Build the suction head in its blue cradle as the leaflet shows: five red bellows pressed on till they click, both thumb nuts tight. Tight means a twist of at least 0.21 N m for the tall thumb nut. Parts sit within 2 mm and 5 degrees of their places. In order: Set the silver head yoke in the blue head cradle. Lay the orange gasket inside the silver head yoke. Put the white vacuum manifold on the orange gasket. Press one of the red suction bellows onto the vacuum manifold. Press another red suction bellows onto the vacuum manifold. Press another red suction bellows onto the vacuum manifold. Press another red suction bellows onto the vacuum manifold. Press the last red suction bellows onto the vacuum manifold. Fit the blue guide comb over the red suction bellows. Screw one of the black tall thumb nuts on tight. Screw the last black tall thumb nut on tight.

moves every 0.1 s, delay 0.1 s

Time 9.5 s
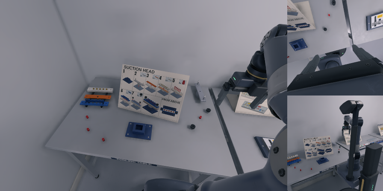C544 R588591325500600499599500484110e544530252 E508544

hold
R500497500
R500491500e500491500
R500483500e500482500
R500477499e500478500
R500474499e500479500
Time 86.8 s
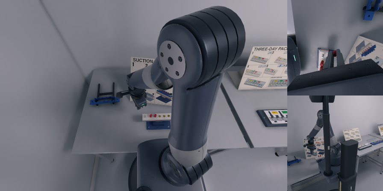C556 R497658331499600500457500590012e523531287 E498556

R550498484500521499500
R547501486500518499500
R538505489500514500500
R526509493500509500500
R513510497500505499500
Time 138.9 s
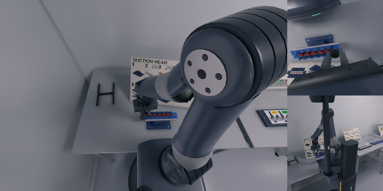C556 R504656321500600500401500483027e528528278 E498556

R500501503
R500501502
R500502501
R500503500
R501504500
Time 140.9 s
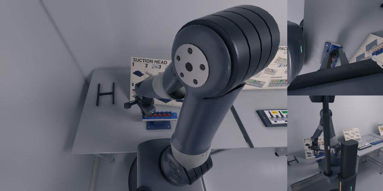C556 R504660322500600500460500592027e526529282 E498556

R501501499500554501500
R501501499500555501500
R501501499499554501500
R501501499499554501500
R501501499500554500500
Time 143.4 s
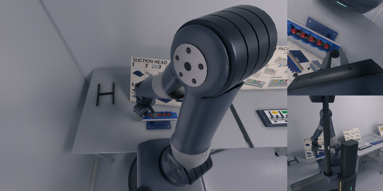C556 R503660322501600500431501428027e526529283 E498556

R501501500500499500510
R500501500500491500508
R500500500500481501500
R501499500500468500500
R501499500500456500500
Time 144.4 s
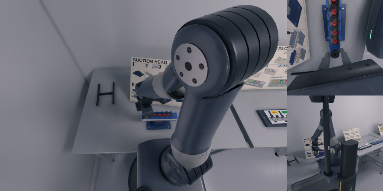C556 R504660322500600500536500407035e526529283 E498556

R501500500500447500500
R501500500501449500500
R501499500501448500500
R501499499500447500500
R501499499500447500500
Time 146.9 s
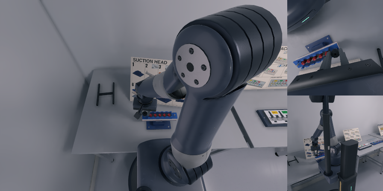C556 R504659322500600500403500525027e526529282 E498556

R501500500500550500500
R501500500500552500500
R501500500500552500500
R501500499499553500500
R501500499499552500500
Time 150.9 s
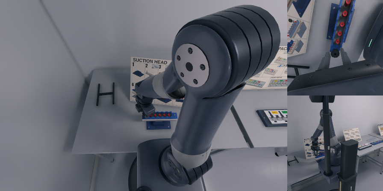C556 R504659322500600500559500419035e526529282 E498556

R500500499500447500500
R500499500500448500500
R501500500500448500500
R501500500500448500500
R501500500500448500500
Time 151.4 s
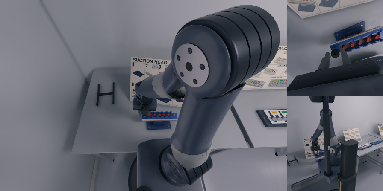C556 R504660322500600500600500505035e526529282 E498556

R501499500500449500500
R501499500501449500500
R501500500501448500500
R500500499500447500500
R500500499500448500500
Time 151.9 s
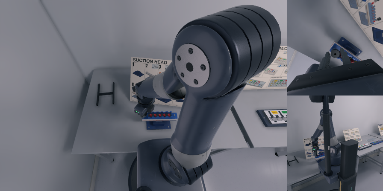C556 R504660322500600500544500590035e526529282 E498556

R501500500500447500500
R501499500500447500500
R501499500500448500500
R501500500501449500500
R501500500501448500500
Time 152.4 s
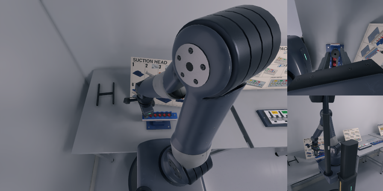C556 R504659322500600500458500591035e526529282 E498556

R501500500500447500500
R501499500500447500500
R501500500501450500500
R500500499501459500500
R500500499500472500482
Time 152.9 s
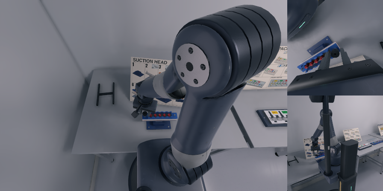C556 R504660322500600500402500519035e526529282 E498556

R501499500500495500500
R501499500500517500500
R501500500500535500500
R500500500500547500500
R501500500500552500500
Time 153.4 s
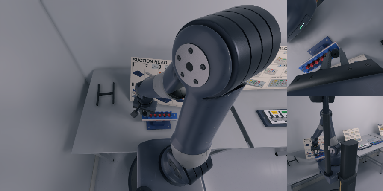C556 R504659322500600500408500539027e526529282 E498556

R501500500500552500500
R501500499500552500500
R501500499499553501500
R501500499499552501500
R501500500500552500500
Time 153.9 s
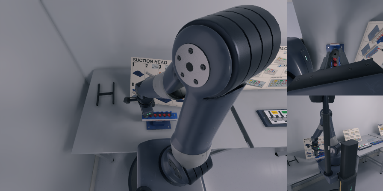C556 R504660322500600500491500600026e526529282 E498556

R501500500500552500500
R501500500500553500500
R501500500500553500500
R501500499500552501500
R501500499500551501500
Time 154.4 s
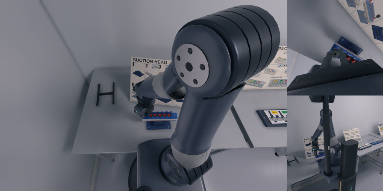C556 R504660322500600500571500570026e526529282 E498556

R500500499499552501500
R500500500499552501500
R500500500500552501500
R500500500500553501500
R500500500500552501500
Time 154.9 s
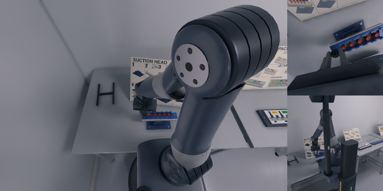C556 R504660322501600500598500480026e526529282 E498556

R500500500500552501500
R500500500500552501500
R500500500500551501500
R500500500500552501500
R500500500500552501500
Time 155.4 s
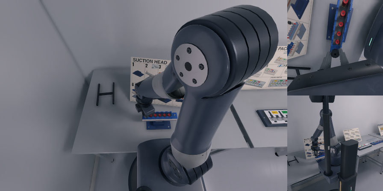C556 R504660322501600500529499404026e526529283 E498556

R500500500500552501500
R500500500500552501500
R500500500500551500500
R500500500500541500500
R501500500500529500500
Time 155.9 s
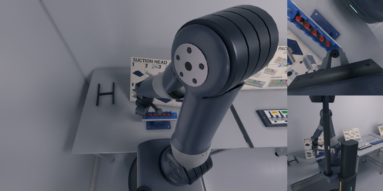C556 R503660322500600500446500416026e526529283 E498556

R501500500500516500500
hold
hold
R500500500500489500510
R500500500500476500509
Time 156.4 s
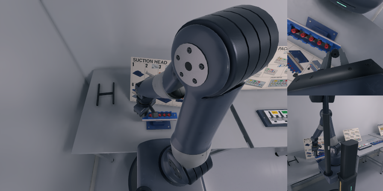C556 R504660322500600500432500427026e526529283 E498556

R501500500500463500500
R501500500500453500500
R501499499500448500500
R501499499500448500500
R501500500500448500500
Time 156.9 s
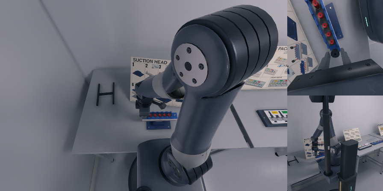C556 R504660322500600500504500400035e526529283 E498556

R501500500500448500500
R500500500500447500500
R500500499500448500500
R501500500500449500500
R501499500500448500500
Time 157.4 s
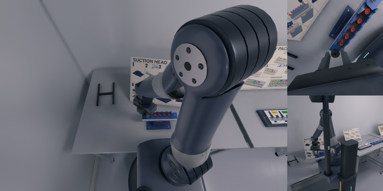C556 R504660322500600500590500456035e526529283 E498556

R501499500500448500500
R501500500500448500500
R501500500500447500500
R501500500500447500500
R501499499500449500500
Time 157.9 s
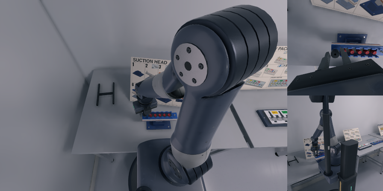C556 R504660322500600500591500542035e526529283 E498556

R500499499500448500500
R500500500501447500500
R501500500501447500500
R501500500500448500500
R501500500500449500500
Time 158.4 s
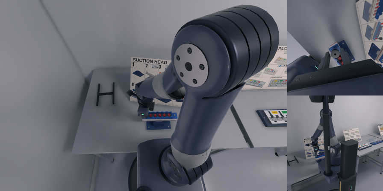C556 R504660322500600500515500599035e526529282 E498556

R501500500500448500500
R501499499500447500500
R501499500501448500500
R501500500501447500500
R500500500500447500500
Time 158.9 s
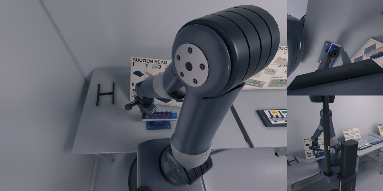C556 R504660322500600500427500568035e526529282 E498556

R500500500500450500500
R501499500501459500500
R501499499501472500481
R501500499500495500500
R501500500500517500500
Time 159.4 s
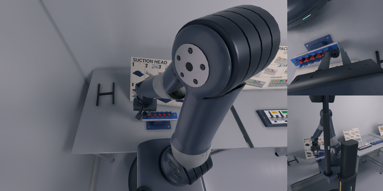C556 R503660322500600500400500503030e526529282 E498556

R501500500500535500500
R500500500500546500500
R500500500499551500500
R500500500500553501500
R501500499500553501500
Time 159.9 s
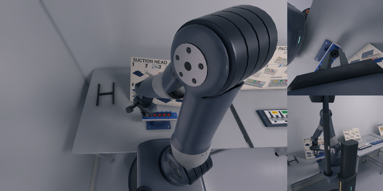C556 R504660322500600500429500570025e526529283 E498556

R500500499500553501500
R500500500500553501500
R500500500500552501500
R500500500500551501500
R500500500500552501500
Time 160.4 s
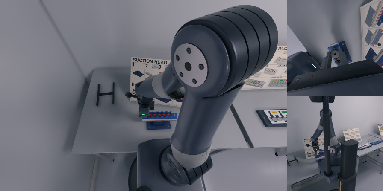C556 R504660322501600500519500598025e526529283 E498556

R500500500500553501500
R500500500500553501500
R500500500500553501500
R500500500500553501500
R500500500500552501500
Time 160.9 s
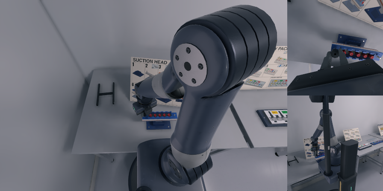C556 R504660322501600500592499538025e526529283 E498556

R500500500500552501500
R500500500500553501500
R500500500501553501500
R500500500501552501500
R500500500500552501500
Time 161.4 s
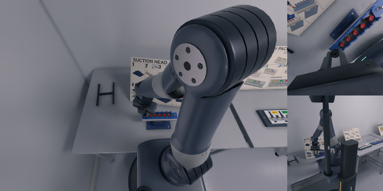C556 R504660322501600500583499444025e526529283 E498556

R500500500500551501500
R500500500501552501500
R500500500501553501500
R500500500501552501500
R500500500500552501500
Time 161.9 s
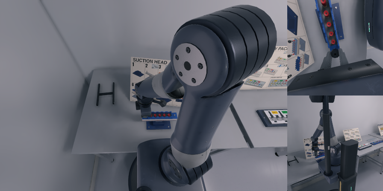C556 R504660322500600500490500400025e526529283 E498556

R500500500500551501500
R500500500500542500500
R500500500500530500500
R501500500500516500500
R501500500501505501500
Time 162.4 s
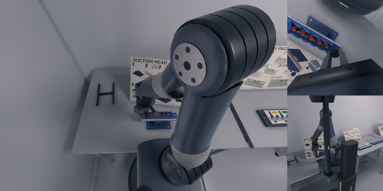C556 R504660322500600500431500427025e526529283 E498556

hold
R500500500500500500500
hold
hold
R501500499500489500510
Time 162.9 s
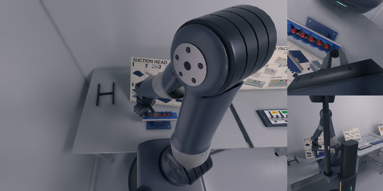C556 R504660322500600500431500428025e526529283 E498556

R501500499500476500500
R501500500500463500500
R500500500500453500500
R500500500500449500500
R501499500500448500500
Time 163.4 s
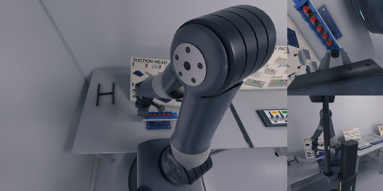C556 R503660322500600500495500400035e526529283 E498556

R501499500500448500500
R501500500500447500500
R501500499500447500500
R501500499500448500500
R500499500500449500500
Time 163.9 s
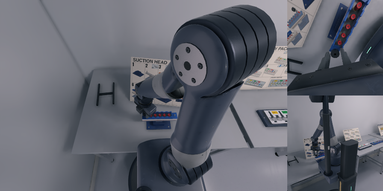C556 R504660322500600500574500433035e526529283 E498556

R500500500500449500500
R501500500500447500500
R501500500500448500500
R501499500500448500500
R501499500500447500500
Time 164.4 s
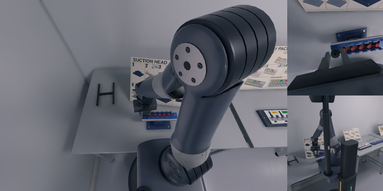C556 R503660322500600500597500524035e526529283 E498556

R501500500501448500500
R501500499501449500500
R501499499500449500500
R501499500500448500500
R500500500500448500500
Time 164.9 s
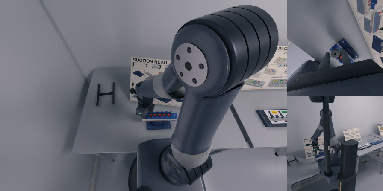C556 R504660322500600500525500597035e526529283 E498556

R500500500500448499500
R501500500501448499500
R501500500501451500500
R501500499500459500500
R501500500500473500482
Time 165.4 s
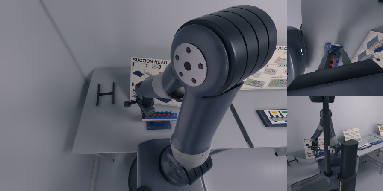C556 R504660322500600500443500582035e526529283 E498556

R501499500500495500500
R501499500500517500500
R500499500500535501500
R500500500500547501500
R500500500500552500500
